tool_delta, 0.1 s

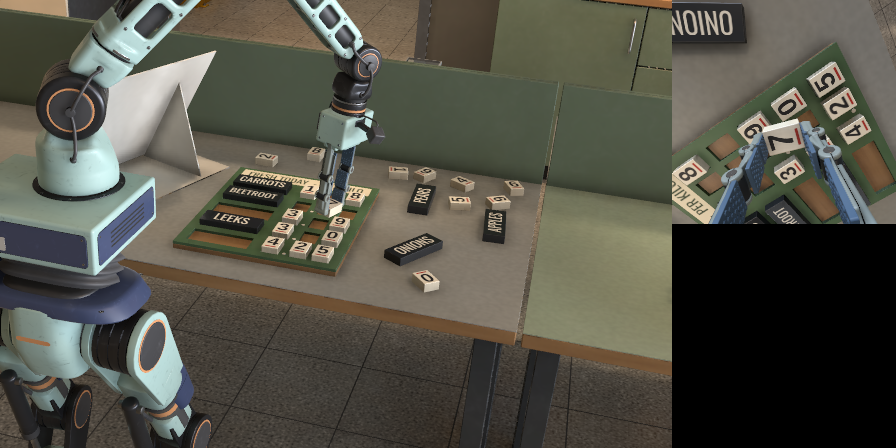R 34 756 1617, -12 99 0, -55 -6 -83, 43. Base. Camera 850, 3 45 89, 100 -6 0

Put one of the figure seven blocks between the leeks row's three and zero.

R488518511495501473490 B500500500
